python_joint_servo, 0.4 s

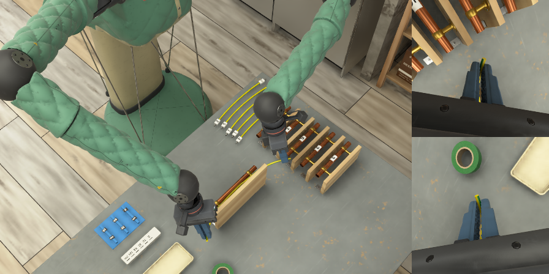R joints -44 134 17 105 96 -33 90, 819 -461 923, 38 0 -93, -66 -70 -27, 5. L joints 84 17 -88 96 -118 86 -52, 815 -120 922, 37 0 -93, 69 -67 27, 5. Torso joints 626. Base. Camera 1267 -847 2433, -38 35 -86, 71 71 -3
right.servo_j([-0.777, 2.339, 0.300, 1.825, 1.680, -0.572, 1.575])
right.gripper.move(0.005)
left.servo_j([1.467, 0.297, -1.541, 1.680, -2.057, 1.509, -0.914])
left.gripper.move(0.005)
torso.move(0.626)
base.move(0.000, 0.000, 0.000)

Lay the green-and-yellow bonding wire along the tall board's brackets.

right.servo_j([-0.796, 2.342, 0.342, 1.810, 1.688, -0.602, 1.313])
right.gripper.move(0.000)
left.servo_j([1.504, 0.271, -1.572, 1.636, -2.022, 1.483, -1.178])
left.gripper.move(0.000)
